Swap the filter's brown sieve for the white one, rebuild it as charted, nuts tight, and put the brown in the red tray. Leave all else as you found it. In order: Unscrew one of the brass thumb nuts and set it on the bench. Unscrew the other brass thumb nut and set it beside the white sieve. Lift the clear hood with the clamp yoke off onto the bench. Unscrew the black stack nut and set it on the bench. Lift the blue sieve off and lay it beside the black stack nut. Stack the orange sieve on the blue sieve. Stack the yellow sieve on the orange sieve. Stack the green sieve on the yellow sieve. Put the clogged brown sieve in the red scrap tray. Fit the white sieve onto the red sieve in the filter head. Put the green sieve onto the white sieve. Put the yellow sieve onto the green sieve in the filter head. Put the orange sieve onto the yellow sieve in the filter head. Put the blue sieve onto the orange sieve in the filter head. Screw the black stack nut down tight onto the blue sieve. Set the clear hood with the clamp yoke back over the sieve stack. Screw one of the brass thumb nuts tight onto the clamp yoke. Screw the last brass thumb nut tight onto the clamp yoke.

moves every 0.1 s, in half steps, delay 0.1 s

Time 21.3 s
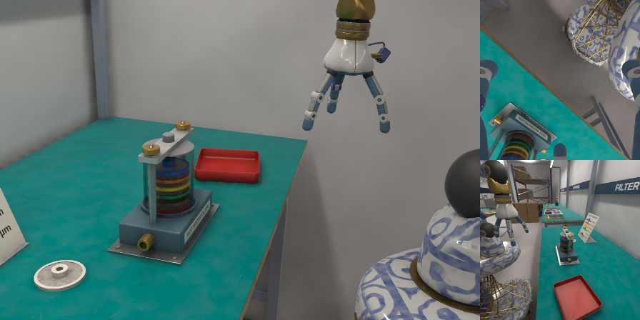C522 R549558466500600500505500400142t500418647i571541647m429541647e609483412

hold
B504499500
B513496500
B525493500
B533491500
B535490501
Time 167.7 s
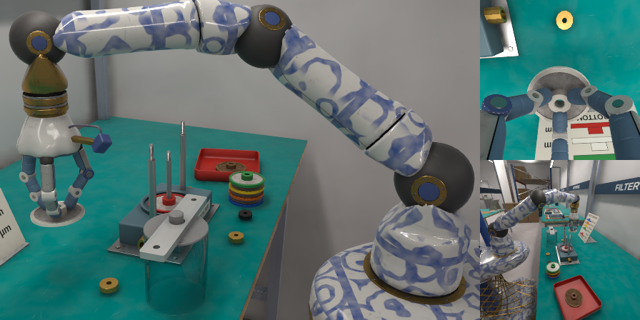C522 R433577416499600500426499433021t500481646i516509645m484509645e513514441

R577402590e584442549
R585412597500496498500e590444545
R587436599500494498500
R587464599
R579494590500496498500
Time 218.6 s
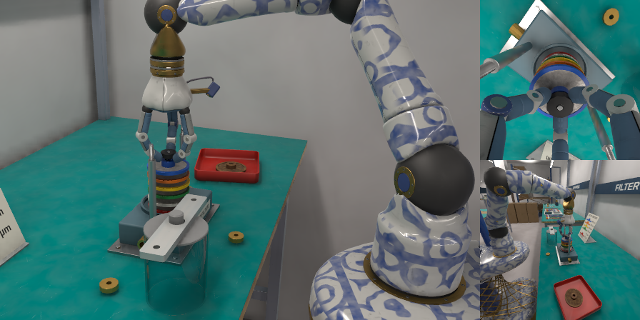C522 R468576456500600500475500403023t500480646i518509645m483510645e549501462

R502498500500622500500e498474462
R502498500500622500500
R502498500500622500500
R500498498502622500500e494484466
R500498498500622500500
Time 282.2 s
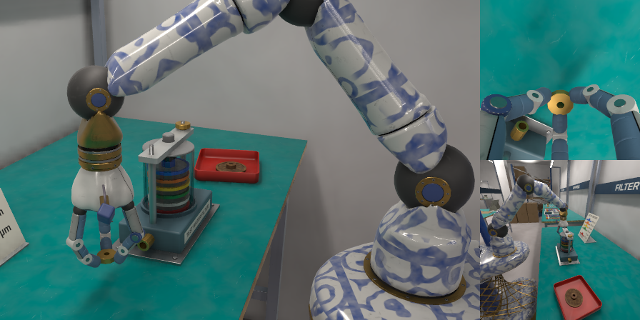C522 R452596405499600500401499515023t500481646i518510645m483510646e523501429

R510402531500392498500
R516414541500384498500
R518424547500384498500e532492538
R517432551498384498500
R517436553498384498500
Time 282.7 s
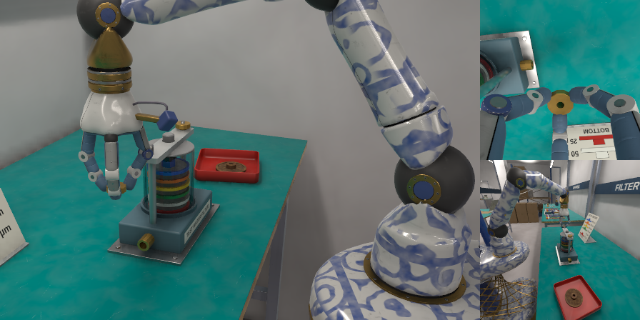C522 R455571414500600500431500427023t500481646i518510645m483510646e533496437

R519444553500382500500
R521456551500382500500
R519468551500382498500e520510545
R517478551500384498500e515518551
R516484547500388500500e513520549
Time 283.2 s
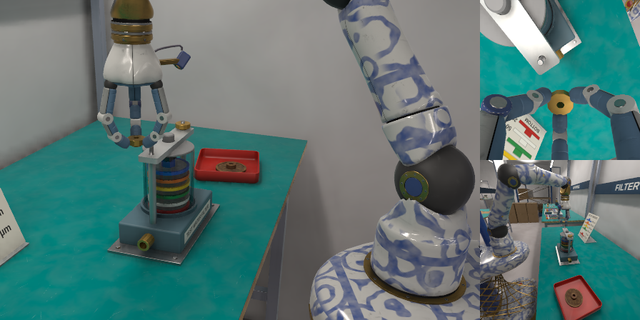C522 R461557429500600500540500409023t500481646i518510645m483509646e540497449

R516486539500394500500
R510486529500414498500
R507488518500440498500
R504490508500466500500
R502492502
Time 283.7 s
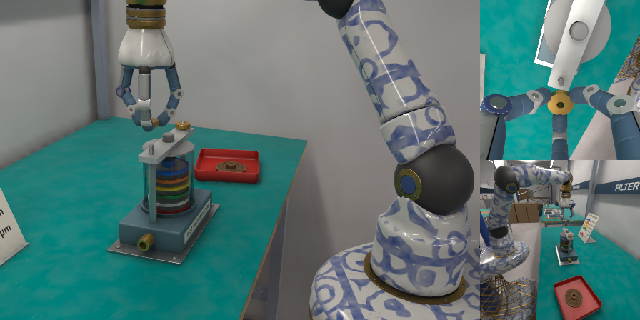C522 R463554438500600500591500460023t500481646i518510645m483509646e542501456

R500496500500498500500
hold
R500500500i483489490
hold
R500502500
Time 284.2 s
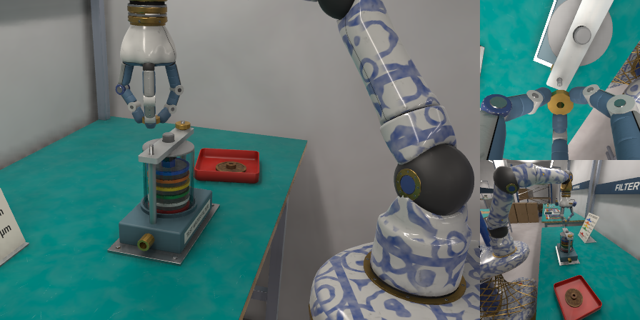C522 R464553438500600500594500465023t500481646i518510645m483509646e542501457

R500510500
R498522500
R498532500
R500538500
R502532502
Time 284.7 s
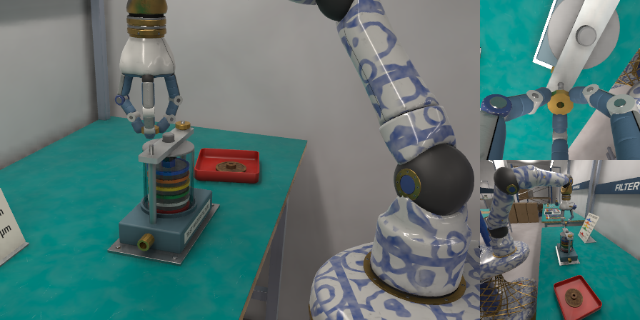C522 R463560438500600500594500465023t500481646i518510645m483510646e542502458

R500524502
R500512500
hold
hold
R502508500
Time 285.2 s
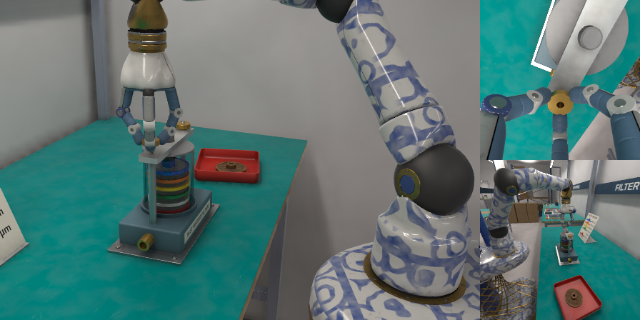C522 R463563438500600500594500465023t500481646i518510645m483510646e542502459

R502516500500504500500
R502512500500530500500
R500502500500562500500
R500500500500594500500e505480474
R500500500502612500500
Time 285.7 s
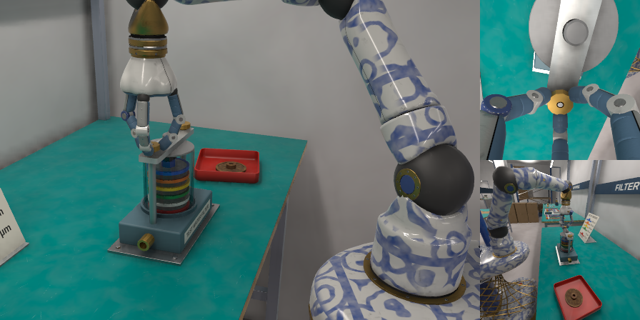C522 R464565438500600500578500438023t500480646i518509645m484510645e543501457

R502500500502620500500
R502500500500622500500
R502500500500622500500t500515493m516489491
R502500500500622500500e502484470
R502500500500622500500
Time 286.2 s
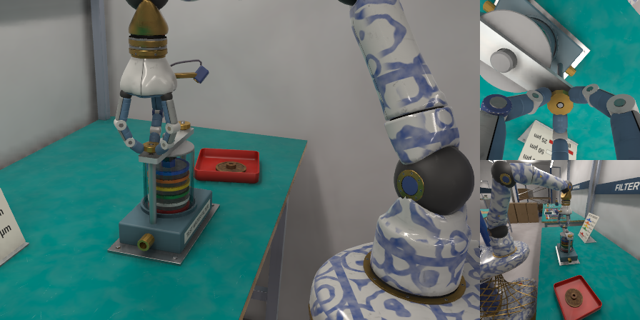C522 R463565438500600500468500405023t500480646i518509645m483509646e544494446

R500500500500622500500
R500500500500622500500
R500500500500622500500
R500500500500622500500e499494478
R500500500500622500500
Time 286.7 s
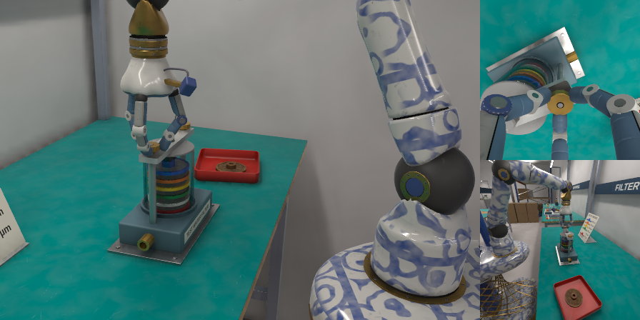C522 R464565438500600500401500487023t500480646i518509645m483509646e544491438

R500500500500622500500
R500500500502622500500
R500500500502622500500
R500500500500622500500e499496488
R500500500500622500500
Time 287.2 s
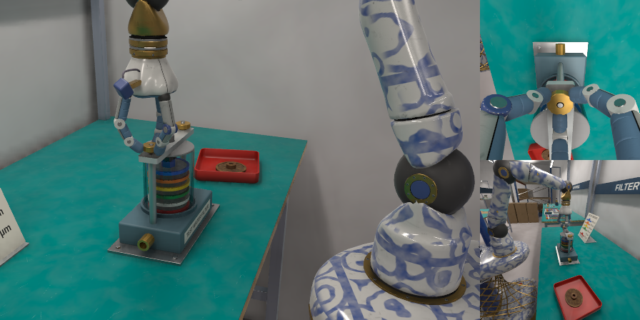C522 R464565438500600500436500577023t500481646i518509645m483510646e544489433

R500500500500622500500
R500498500502622500500i482491491m517489490
R500498500502622500500
R500500500502624500500
R500500502502620500500t500511495i487493494m513492493
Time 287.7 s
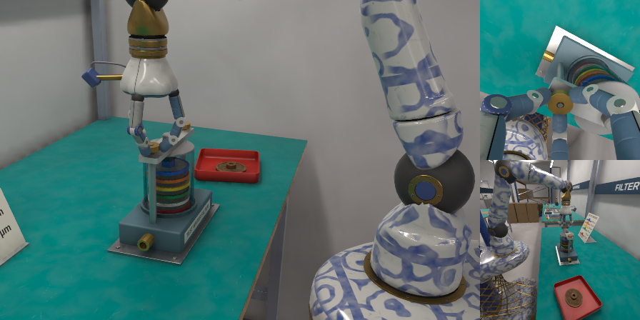C522 R464565438500600500552500586023t500481646i518510645m483509646e543489428

R500500502500604500500t500504498i495497498m505497498e500500496
R500500502500576500500t500499500i501500500m500501500
R500500502500516500500t500499500m499500500
R500498500502454500500t500499500i502501500m499501500
R500498500500410500500t500498500i502501500m499501500
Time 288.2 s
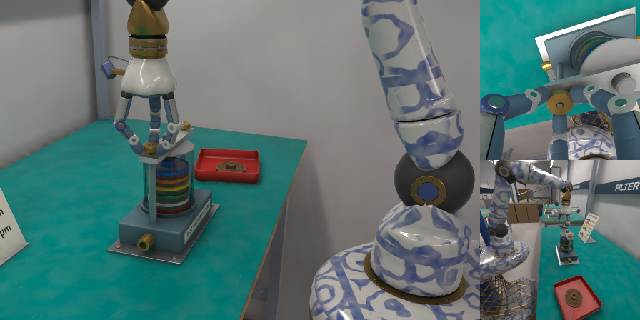C522 R464565438500600500584500555027t500478646i519510646m481510646e543489427

R500498500500388500500t500497500i503502500m498502500
R500500500498380500500t500497499m498502499
R500500500498376500500t500498500m497502500e503502518
R500500500500376500500t500498500
R500498500500376500500i501501501
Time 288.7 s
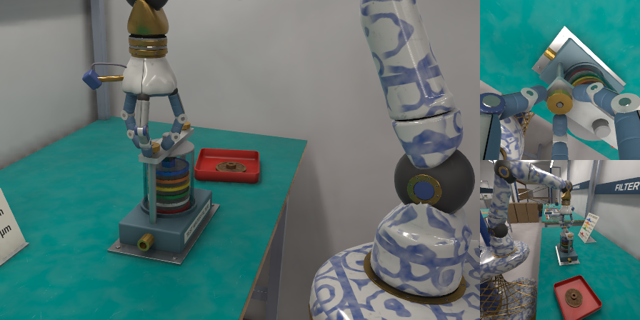C522 R464565438500600500496500600034t500475646i522512646m478512646e543489430

R500498500498378500500t500499501
R500500500498378500500e503506522
R500500500500378500500m499501500
R500500500500378500500
R500500500498376500500
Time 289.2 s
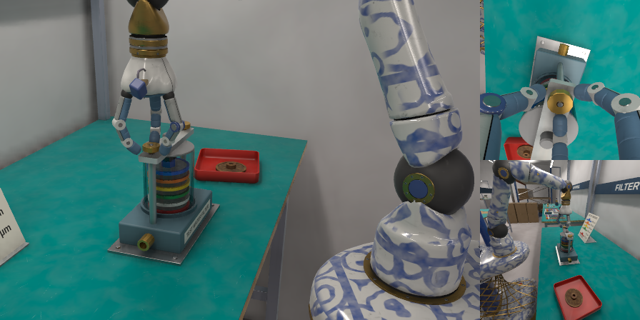C522 R464565438500600500408500539037t500473647i523513647m477513646e544490435

R500500500498378498500e501508526
R500500500500378500500
R500500500500378500500
R500500500500378500500e500512530
R500500500500378500500
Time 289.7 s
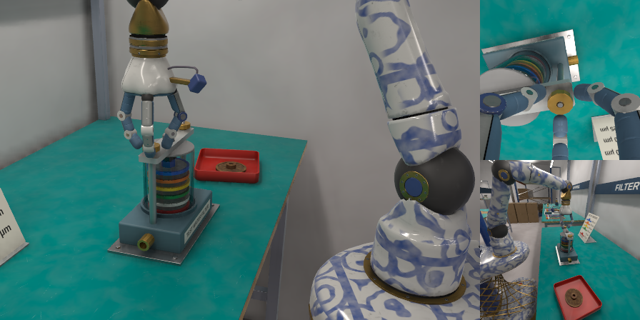C522 R464565438500600500432500427037t500473647i523513647m477514646e544492442

R500500500500376500500
R500500498500378498500
R500500500498378498500e494522542
R500500500498378500500
R500502500498376500500
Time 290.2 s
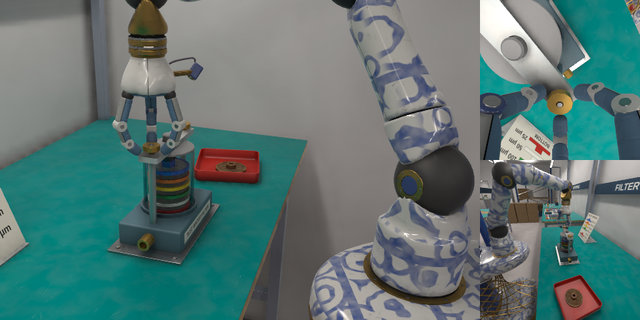C522 R464565438500600500526500404037t500473647i523513647m477514646e544496449

R500502498500380500500t500503500i497499500m502499500
R500500500500396500500t500506500i495498500m503498500e494526538
R500500500500420500500i495497500
R500502500500454500500t500505500i495497500m504498501
R500502500500484500500i497498500m504498501
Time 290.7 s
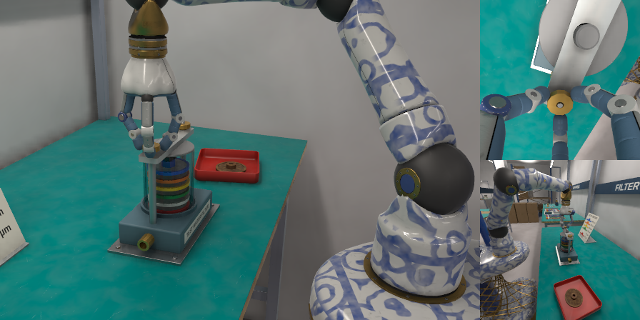C522 R464565438500600500593500464029t500479647i519511647m480512647e542502459

Rt500501499i500499499m504497500
Rt500507497i492495496m506496496
R500500500500504500500t500510495i488493494m509494494
R500500500500530500500t500511496i487492494m510494494
R500498500500564500500t500512495i486491493m512493494
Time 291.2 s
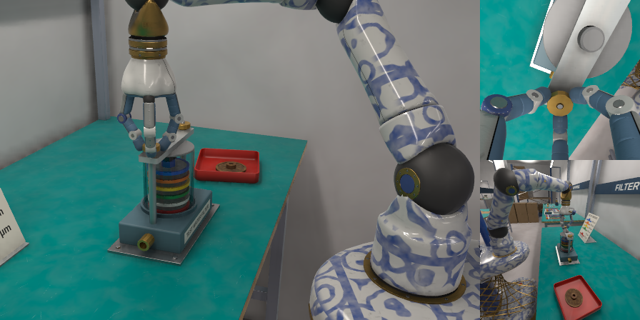C522 R464565438500600500592500461025t500480646i517510646m482511646e542502459

R500498498500594500500
R500498498500612500500t500512494i485491492m512491493
R500498498500620500500t500514493i482490490m514490492e506476462
R500498500502620500500t500516493i480489489m515489491
R500498500502622500500t500516492i479489488m516489490
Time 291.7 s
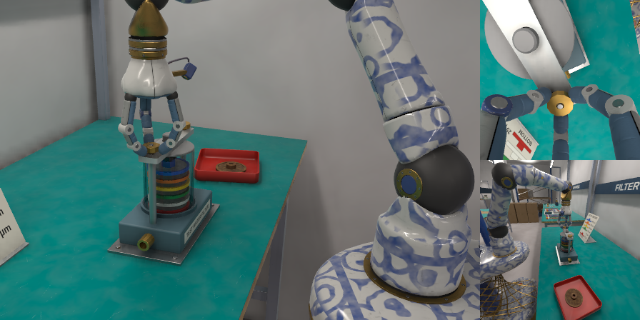C522 R464566438500600500524500403024t500481646i517510646m483511646e544497451

R500498500500622500500
R500498500500622502500m516489491e504486470
R500498500502622500500
R500498500502622500500
R500498500500622500500
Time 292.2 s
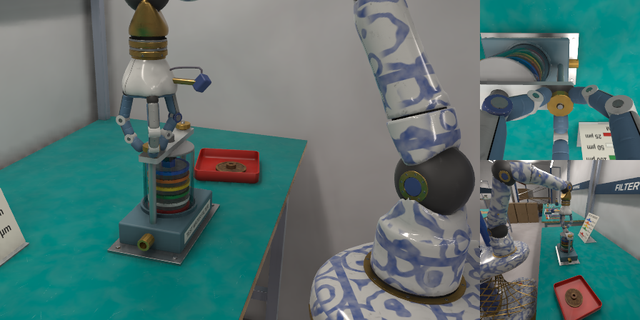C522 R464566438500600500423500436023t500481646i517510646m483511646e544492442

R500498500500624502500
R500498500502622500500e499494482
R500498500502622500500
R500498502500622500500
R500498502500622500500
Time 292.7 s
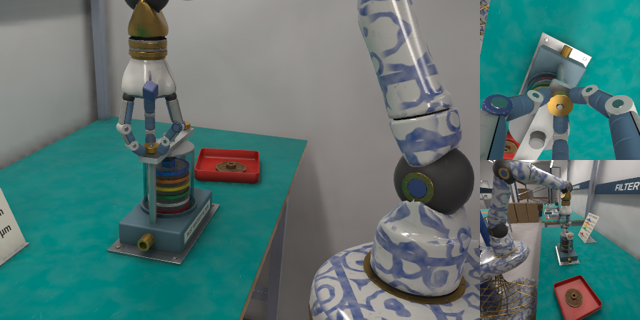C522 R464566438500600500415500552023t500481646i517510646m483511646e544490434

R500498500502622500500m515488491
R502498500502622500500
R502498500502622500500
R502498500500622500500e500498492
R502498500500622500500
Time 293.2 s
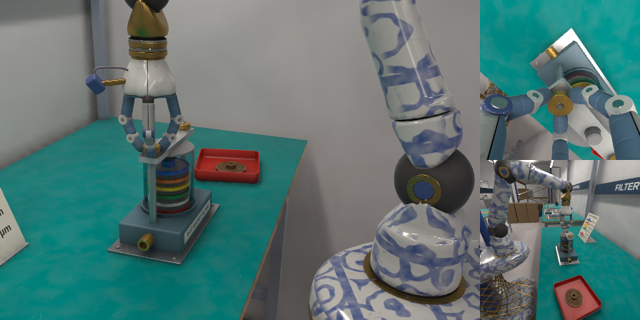C522 R463566438500600500498500600023t500481646i517510646m483510646e543489430

R502498500502622500500
R502498500502620500500t500512495i485491492m512491494
R502498500500604500500t500504498i495497498m504497498
R502498500500576500500t500499500i501500500m500501500
R502496500500516500500t500499500i501501500m499501500
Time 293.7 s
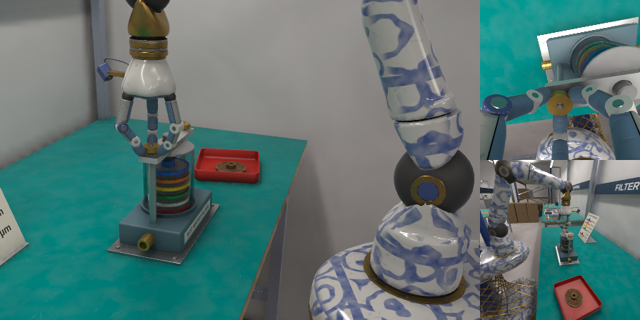C522 R464566438500600500584501554025t500479646i518510646m482511646e543488427

R500496500500454500500t500499500i501502500m498501500
R500498500500410500500t500499500i501502500m498501500
R500500500500388500500t500496500i504502500m496502500e501504518
R500500500500380500500t500495500i504502500
R500498500500378500500t500496500
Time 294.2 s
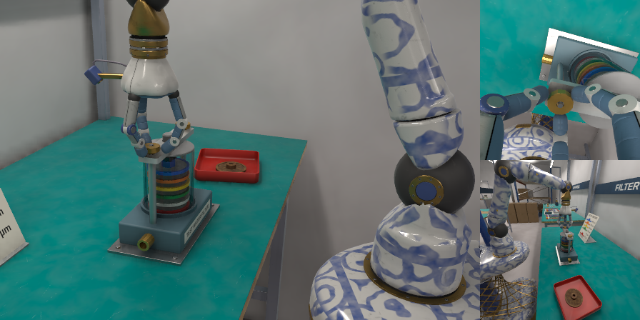C522 R464565438500600500540500592033t500476647i521512647m479513646e543489428

R500498498500376500500
R500500500500378498500
R500500502498378498500e501504522
R500500500498378500500
R500500502498378500500
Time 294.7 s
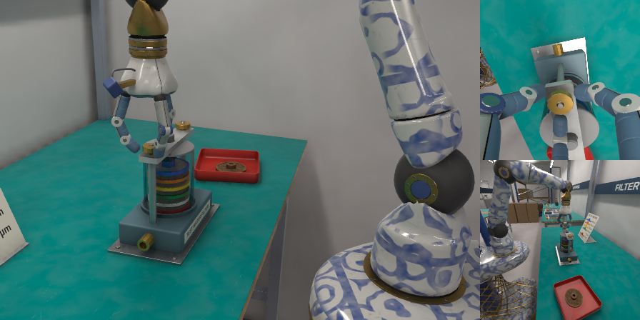C522 R464565438500600500434500575038t500473647i523514647m477514646e544489432

R500500498500378500500
R500500500500378500500e503506522
R500498500500378500500
R500500502498378500500
R500500500498378498500
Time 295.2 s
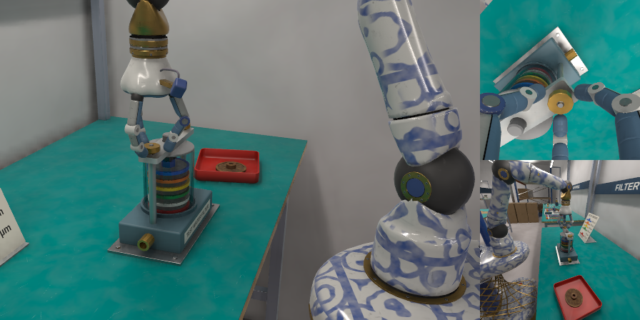C522 R464565438500600500404500474038t500473647i523514647m477514646e544490438

R500500500500378500500e498512530
R500500500500378500500
R500500500500378500500
R500500498500378500500e498516536
R500500500500378500500
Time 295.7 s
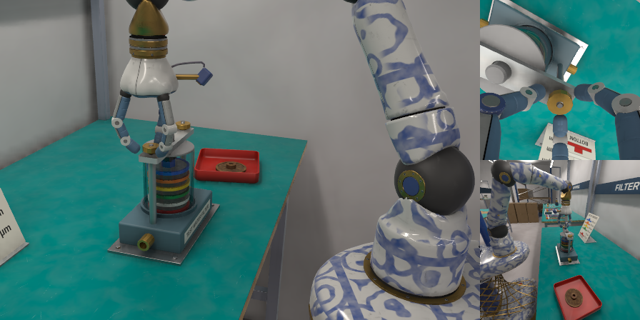C522 R464565438500600500482500402038t500473647i523514647m477513646e544493445

R500500500498376500500
R500502498498378498500
R500502500500380500500t500503500i498498500m501499501
R500500500500396500500t500505500i496497500m503498501e494526538
R500500500500418500500t500505500i496497500m504498500
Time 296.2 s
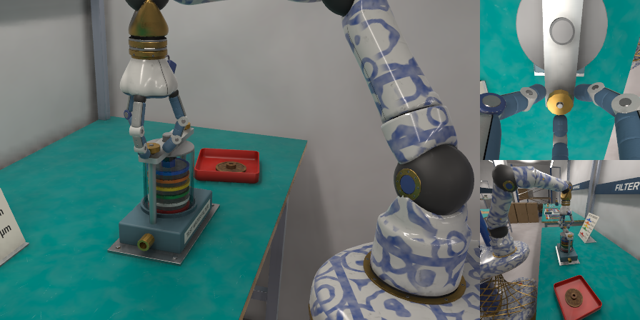C522 R464565438500600500584500446034t500475647i522512647m478513647e543500457

R500502500500454500500t500505500i495498500m505497500
R500500500500484500500t500502499i497499499m503498499
Rt500507497i492495496m508495496
R500500500t500509496i489493494m511494494
R500500500500506500500t500511495i486492493m514492493
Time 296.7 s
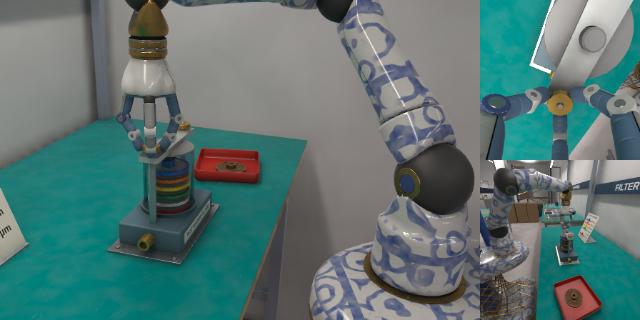C522 R464566438500600500594500465026t500479646i518511646m482511646e542502459

R500498500500532500500i487492493
R500498500500564500500
R502498500500592500500t500511496i486492493
R502498500500612500500t500512495i484492492m513490493
R500498500502620500500t500513494i482492491m515489491e506478462
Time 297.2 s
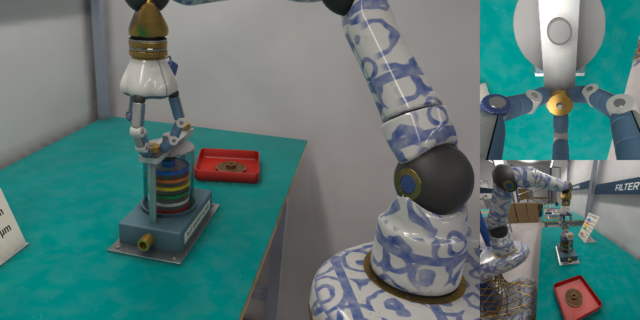C522 R464566438500600500564500423024t500480646i518509646m483511646e543499455

R500498500502622500500t500515493i481491490m517488490
R500498500500622500500
R502498500500624500500
R502498500500624500500
R502498500502622500500e499488474
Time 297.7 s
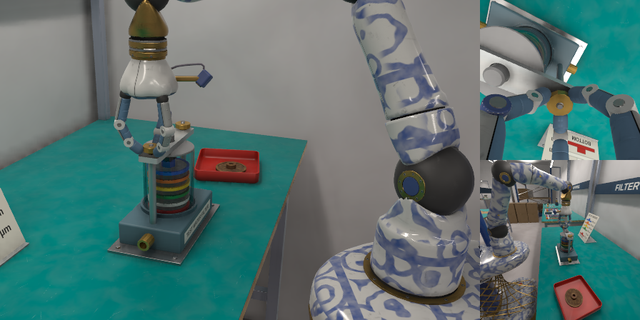C522 R464566438500600500448500415024t500480646i518509646m483510646e544492443

R500498500502620500500
R500498500500622500500
R502498500500622500500
R502498500500622500500
R502498500502622500500
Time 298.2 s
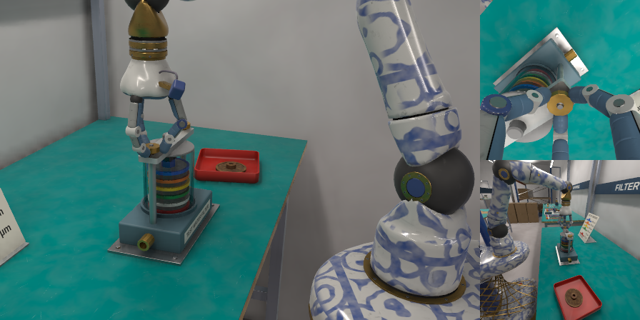C522 R464566438500600500400500509024t500480646i518509646m483510646e544490436

R500498500502622500500e499496484
R500498500500622500500
R500498500500624500500
R500498500502622500500i481491490m516487490
R500498500502622500500
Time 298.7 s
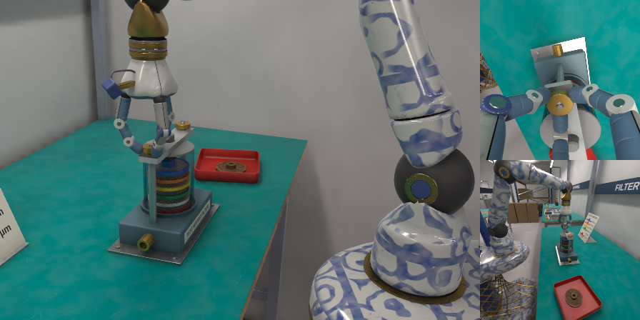C522 R464566438500600500455500589024t500480646i518509646m483510646e543489432

R500498500502622500500
R500498500502622500500e501498490
R500498500502624500500
R502498500500620500500t500511495i486493493m513491493
R500498500500604500500t500504498i495498498m504497498
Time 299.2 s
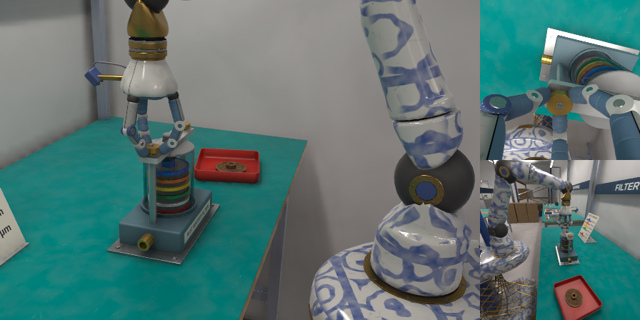C522 R464566438500600500561500579024t500480646i517510646m483510646e543489428

R500498500502576500500t500499500i501500500m499500500
R500498500502516500500t500499500i501501500m499500500
R500498500500454500500t500498500i501501500m499500500
R502498500498410500500t500498500i501501500m498501500
R502498500500388500500t500497500i503501500m498502500e505502516
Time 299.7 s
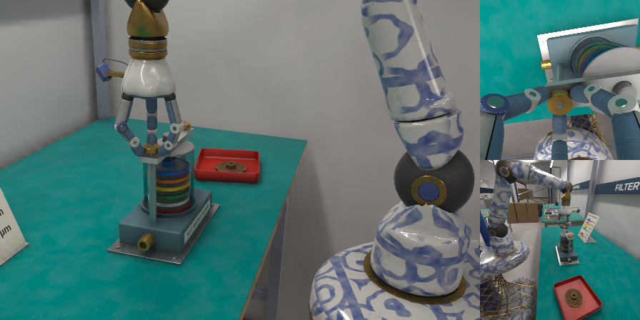C522 R464566438500600500574500567029t500477646i520511646m480511646e543488427

R500498500500380500500
R500498500498378500500t500498500i502501500m498501500
R500498500498376500500t500498500i501501500m498501500
R500500500498378500500i501501500
R500500500500378500500i501501500
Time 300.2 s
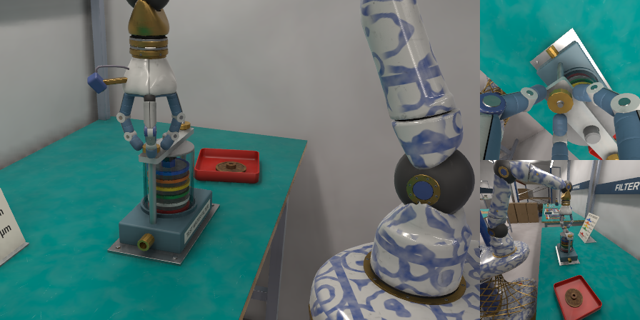C522 R464565438500600500473500596035t500474646i522512646m478513646e544489430

R498500500500378500500e501504522
R500500500500378500500
R500500502498378500500
R500500498498378500500
R500498500500378500500
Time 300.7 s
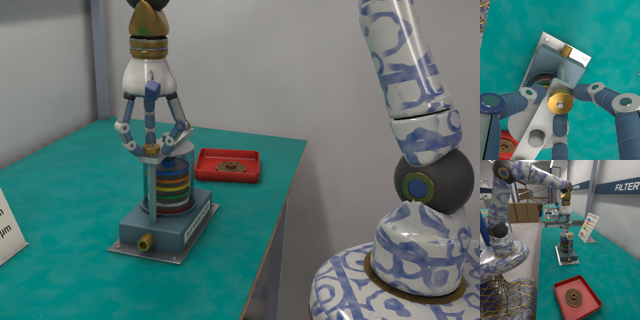C522 R464565438500600500402500518037t500473646i523513646m477513646e544490435

R500500500500378500500e501510528
R500500500500378498500
R500500502500378498500
R500500498498378500500
R500500498498378500500e500514534
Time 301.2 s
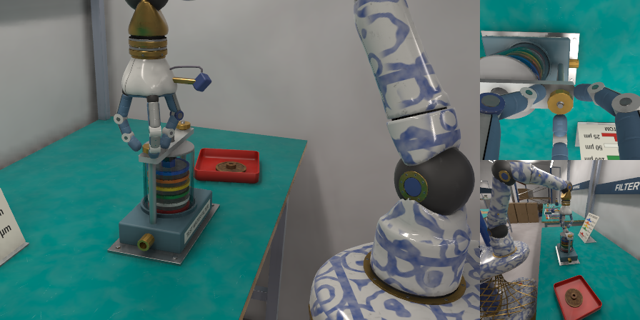C522 R464565438500600500441500419037t500473646i523513646m477513646e544492442

R500500500500378500500
R500500500500376500500
R500500500500378500500
R500500500500376500500e494526544
R500500500500382500500t500502500i498499500m502499500
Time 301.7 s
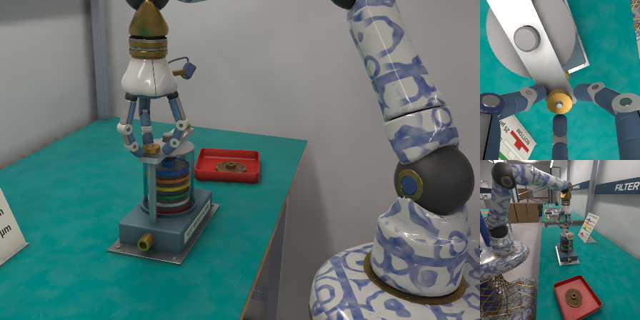C522 R464565438500600500548500412037t500473646i523513646m477513646e544496450

R500502500500398500500t500504500i496498500m504498500
R500502500500418500500
R500500500500452500500t500504500i496498500m504498500
Rt500504500i496498500m504498500
R500500500t500501500i498499499m502498499
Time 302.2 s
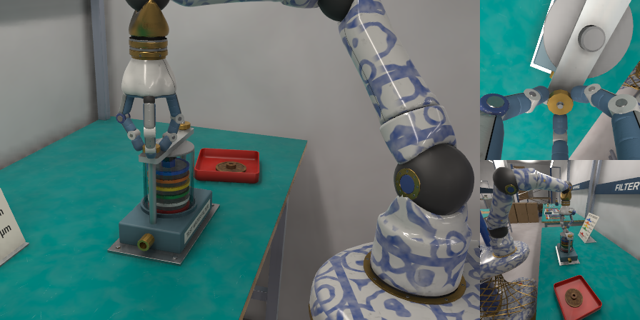C522 R464566438500600500594501465029t500478646i519511647m481511647e543502458

Rt500506497i491495495m509495495
R500500500500506498500t500511494i485491491m515491491
R500500500500532500500t500510495i487492493m514492493
R500498500500562500500t500509496m512493494
R502498500500592500500t500508497i487493494
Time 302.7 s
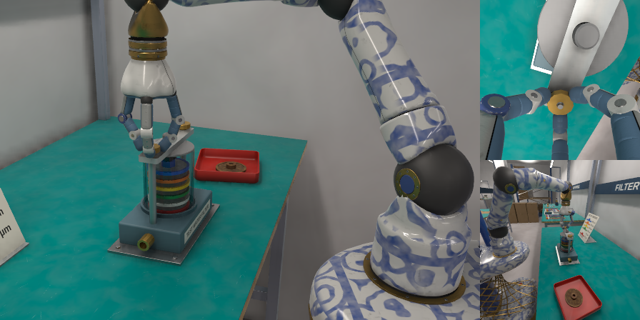C522 R464566438500600500587500451025t500480645i518510645m483510645e543501457

R500498500500612500500t500509496m513493494e506476466
R500498500500620500500t500511495i485492492m515491492
R500498500500622500500t500513494i483491491m517490491
R500498500502622500500i482490490m518490490
R502498500502622500500t500513494m517490490e502484468
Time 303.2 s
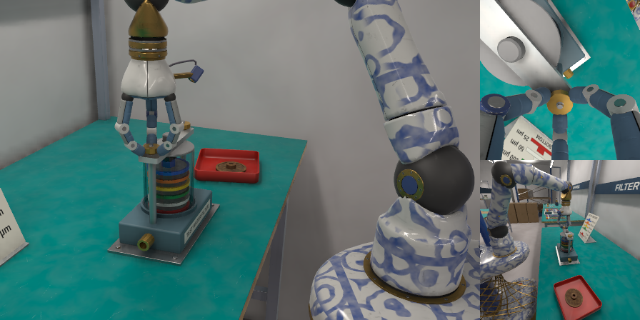C522 R464566438500600500501500400024t500480645i518510645m483510645e544495448

R502498500502622500500
R502498500500622500500
R500498500500622500500
R500498500500622500500
R502498500502622500500
